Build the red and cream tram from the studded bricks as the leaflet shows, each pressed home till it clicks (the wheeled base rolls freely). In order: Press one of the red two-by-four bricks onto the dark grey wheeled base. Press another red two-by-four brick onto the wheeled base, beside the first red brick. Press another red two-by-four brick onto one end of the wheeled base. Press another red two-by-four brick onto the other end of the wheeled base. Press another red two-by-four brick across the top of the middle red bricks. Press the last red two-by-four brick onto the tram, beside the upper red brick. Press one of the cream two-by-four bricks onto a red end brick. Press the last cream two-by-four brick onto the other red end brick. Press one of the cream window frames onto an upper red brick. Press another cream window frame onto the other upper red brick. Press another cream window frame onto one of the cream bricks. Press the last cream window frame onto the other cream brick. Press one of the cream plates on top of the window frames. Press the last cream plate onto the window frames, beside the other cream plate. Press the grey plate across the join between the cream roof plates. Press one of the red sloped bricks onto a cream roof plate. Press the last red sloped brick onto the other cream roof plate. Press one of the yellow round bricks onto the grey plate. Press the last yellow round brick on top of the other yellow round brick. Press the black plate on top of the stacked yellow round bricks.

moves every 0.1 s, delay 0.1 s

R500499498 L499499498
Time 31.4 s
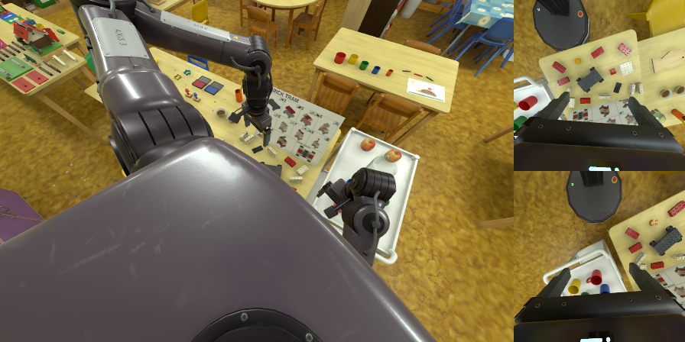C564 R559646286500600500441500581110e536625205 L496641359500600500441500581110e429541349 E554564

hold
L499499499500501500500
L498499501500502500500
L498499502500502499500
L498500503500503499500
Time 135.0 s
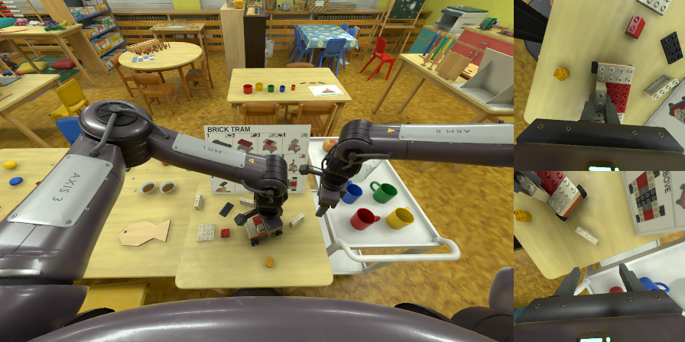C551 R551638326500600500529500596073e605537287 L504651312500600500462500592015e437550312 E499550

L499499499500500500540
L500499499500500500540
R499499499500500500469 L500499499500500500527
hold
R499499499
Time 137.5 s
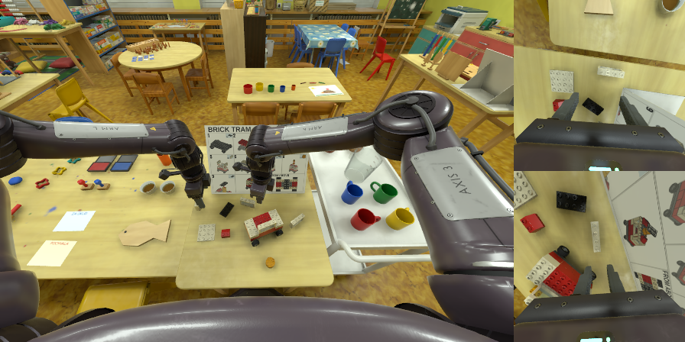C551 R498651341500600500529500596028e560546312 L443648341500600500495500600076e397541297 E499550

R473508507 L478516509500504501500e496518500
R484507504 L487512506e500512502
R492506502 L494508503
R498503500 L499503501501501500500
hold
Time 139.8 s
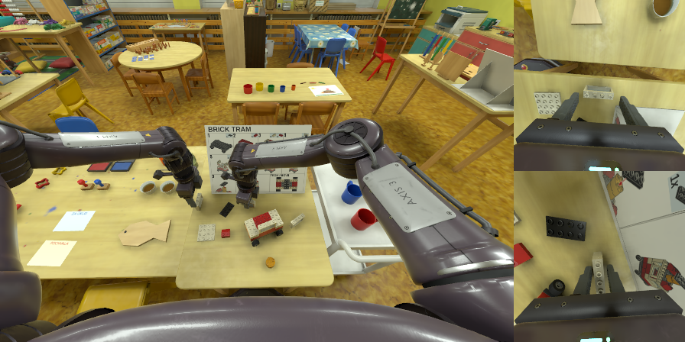C551 R487668344500600500529500596028e543559312 L435656346500600500500500600076e395547296 E499550

hold
R501499499
R501500499500500500472
hold
hold
hold
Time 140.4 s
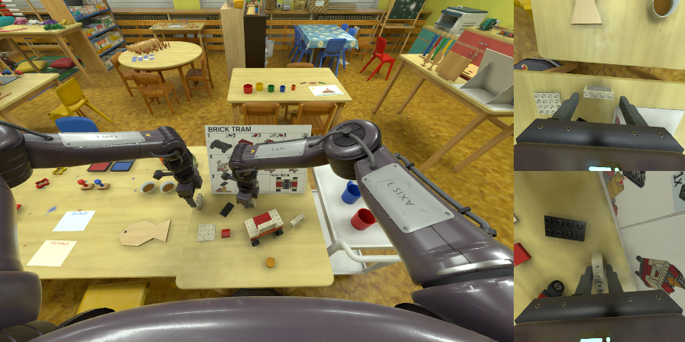C551 R487668344500600500529500596017e542559312 L435656346500600500500500600076e395547296 E499550

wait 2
R501498499
R501493498
R502486497500498500500
R506478491500493500500
R511471483500486500500
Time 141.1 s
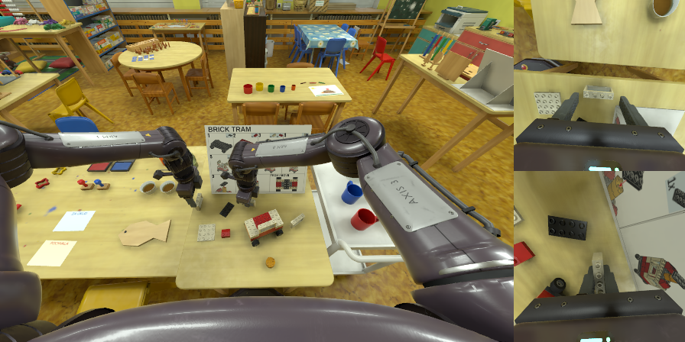C551 R488665343500600500528500596015e544557312 L435656346500600500500500600076e395547296 E499550

R517468475500478500500
R521469469500473500500
R521472468499472500500
R519477470499474500500
R515488475499479499500
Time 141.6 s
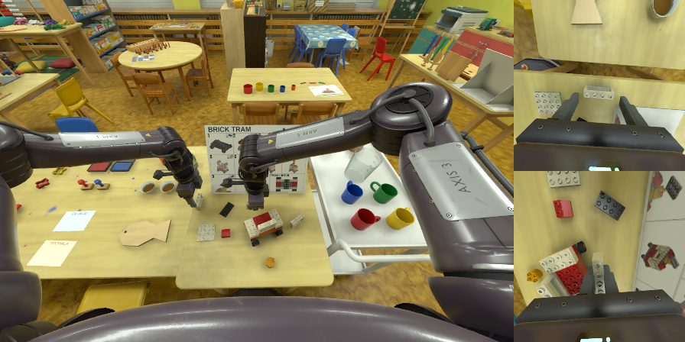C551 R496649330500600501487499599015e558542311 L435656346500600500500500600076e394547296 E499550

R511498482500484499500
R506504490500491500500
R503507496
R502505498
hold
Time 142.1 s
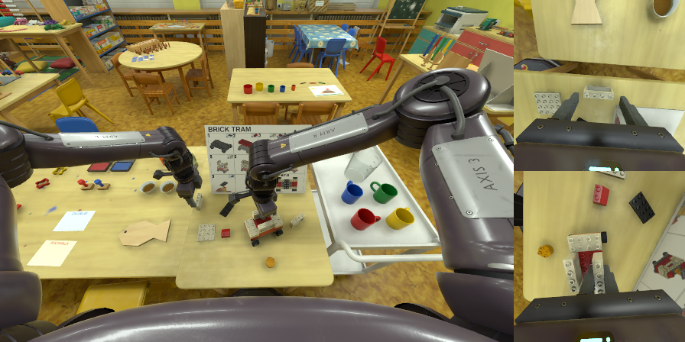C551 R501648322500600500462500593015e562538310 L434656346500600500500500600076e394547296 E499550

hold
hold
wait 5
R500501500
R500502501500499500500
R500502500
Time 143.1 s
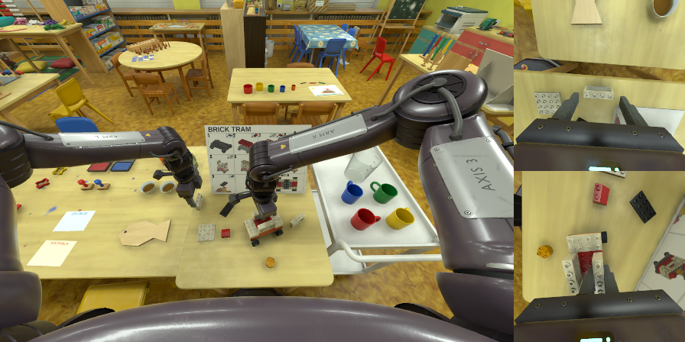C551 R501648322500600500463500593015e562539310 L434656346500600500500500600076e394547296 E499550

R500501499
R501501499
R501502499 L501500498
R501505499 L502506498
R501508499 L502514498
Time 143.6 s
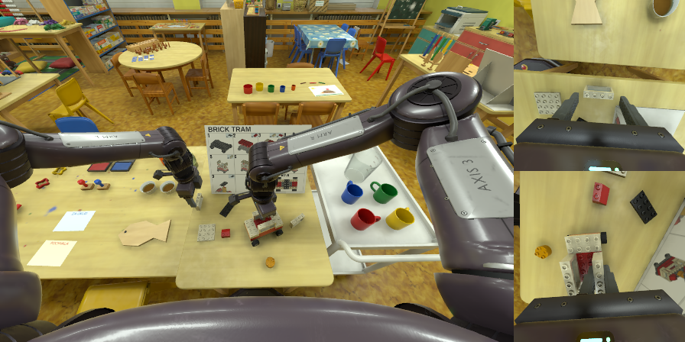C551 R500650323500600500462500592015e562539311 L435656346500600500500500600076e394547296 E499550

R502511499 L501522499
R502514499 L501525501
L501520501
L501512501
R504510499 L501505500
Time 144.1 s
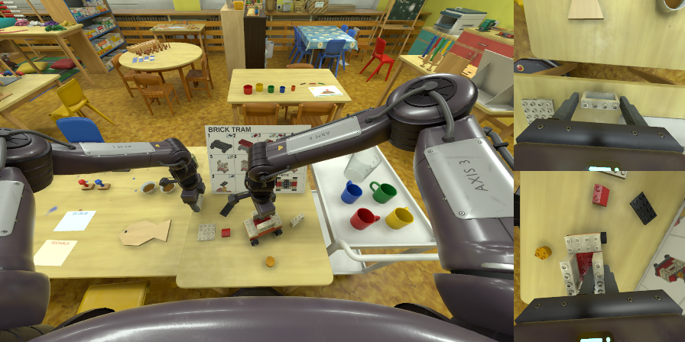C550 R500650324500600500462500592015e561540312 L435667347500600500500500600076e397553300 E499550

R503506499
R502505499
hold
hold
hold
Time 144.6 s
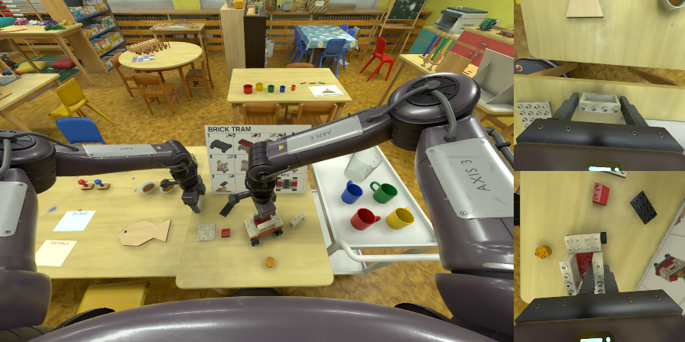C550 R500650323500600500462500592015e561540311 L435668346500600500500500600076e397554299 E499550

R502504499
hold
R502503499
R502500499
R501498499
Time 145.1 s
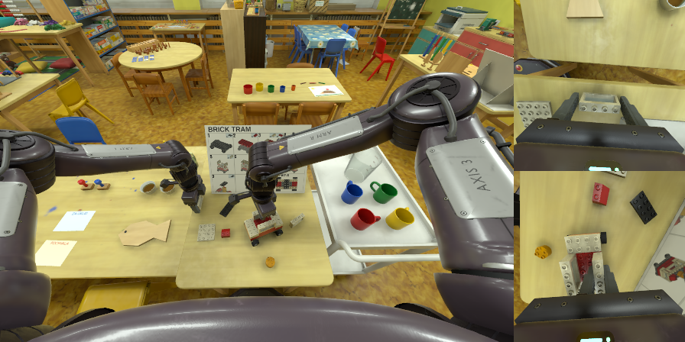C551 R501650323500600500462500592015e562539311 L435668346500600500500500600076e397554299 E499550

hold
R501498498
hold
hold
hold
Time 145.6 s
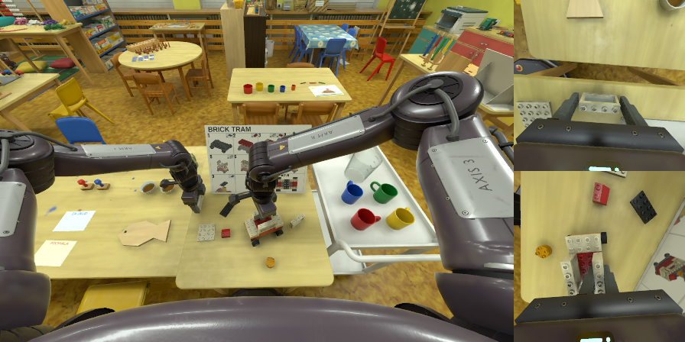C551 R501649322500600500462500592015e562539311 L435668346500600500500500600076e397554299 E499550

hold
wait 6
R501499499501501500500
R501500498
R501501499
R501502499
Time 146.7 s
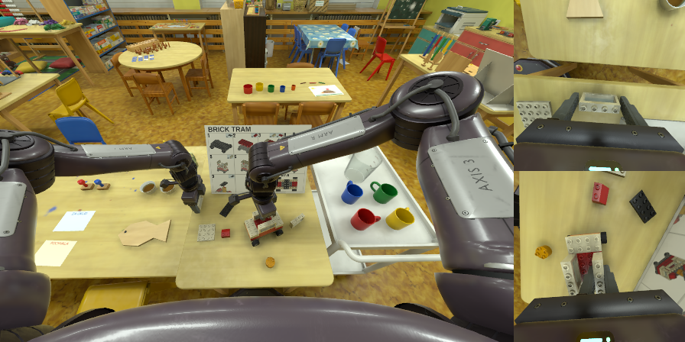C551 R501649322500600501463499593015e562539310 L435668346500600500500500600076e397554299 E499550

R501503499
R501505499
R501507499
R501510499
R502510499500500500500
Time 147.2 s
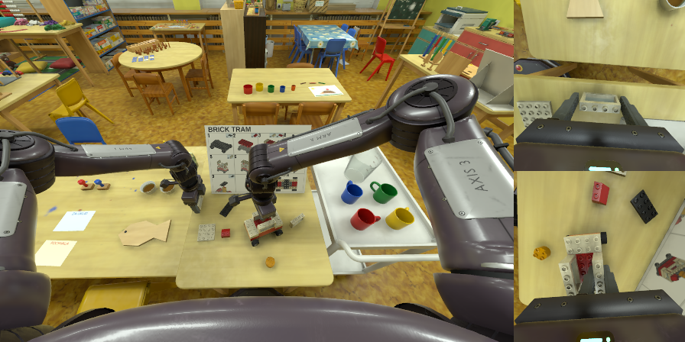C550 R500651323500600501462499593015e561540311 L435668346500600500500500600076e397554299 E499550

R502511499
R503510499
R503506500e498500500
R503502499
R501501499
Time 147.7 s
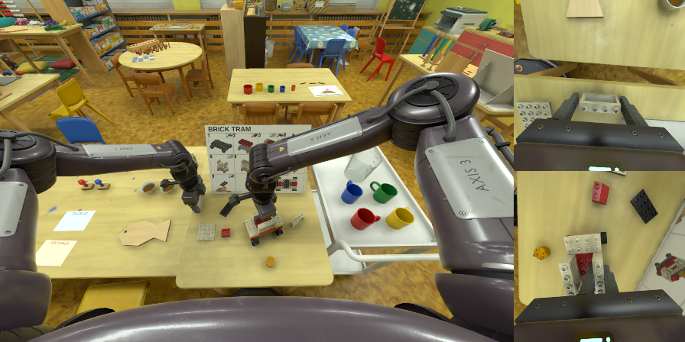C550 R501650323500600501462499593015e561539311 L435668346500600500500500600076e397554299 E499550

hold
hold
hold
hold
R502501499500500500510 L500500499500500500460
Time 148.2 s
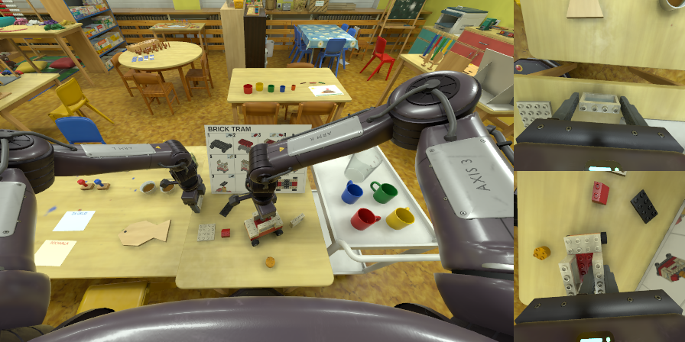C551 R501650322500600501462499593015e561539311 L435668346500600500500500600076e397554299 E499550

L500500499500500500460
L501499499500500500460
hold
hold
L501499499500500500460
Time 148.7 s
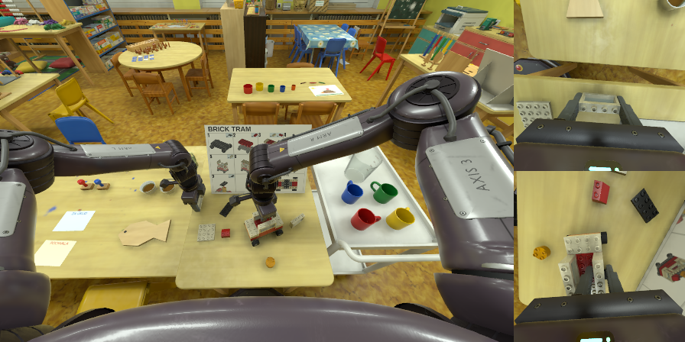C551 R501651322500600501462499593025e561539311 L435668346500600500500500600063e397554299 E499550

R500498499 L501499499500500500490
R500492499 L500499499500500500490
R501484499500501500500 L500499499500500500490
R503473499500507499500
R505466499500514498500
